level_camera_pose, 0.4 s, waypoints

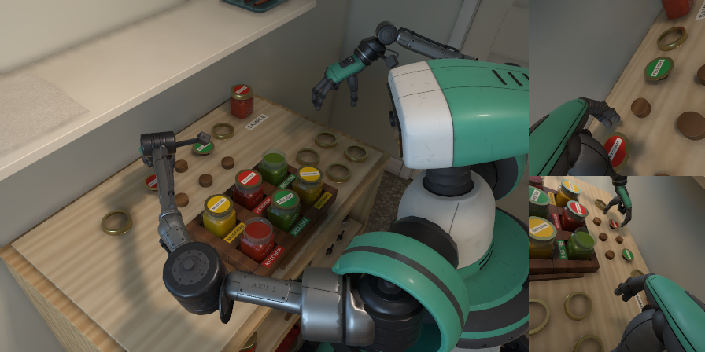R 225 625 960, 0 100 0, -99 0 -16, 89, tips 15 -6 125, 24 99 126, 6 99 126, -10 40 66, -22 39 59. L -226 738 778, -1 100 5, 35 5 -94, 82, tips 15 2 124, 24 -95 126, 6 -95 125, -9 -41 66, -21 -39 59. Base. Camera 812, 3 69 72, 100 -4 0
R556656490500600500401500484089t500500500i500500500m500500500r500500500l500500500 L444685444499600505535505406082t500500500i500500500m500500500r500500500l500500500 B500500500

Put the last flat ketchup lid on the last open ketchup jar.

L434689446498600504540505409082l499500499
